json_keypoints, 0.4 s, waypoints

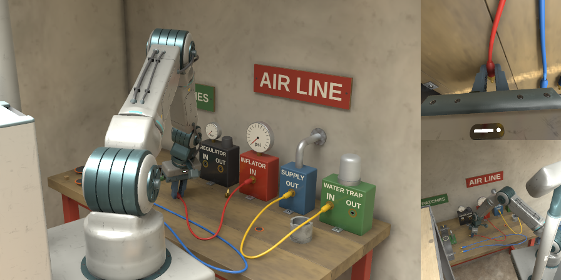R 487 452 15, 5 31 -95, -99 16 0, 13. Camera -330 -740 660, 59 74 -31, 78 -62 0
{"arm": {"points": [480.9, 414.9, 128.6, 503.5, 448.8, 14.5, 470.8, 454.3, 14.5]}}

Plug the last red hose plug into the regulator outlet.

{"arm": {"points": [479.3, 415.8, 138.8, 499.3, 448.3, 24.5, 479.6, 453.7, 24.5]}}
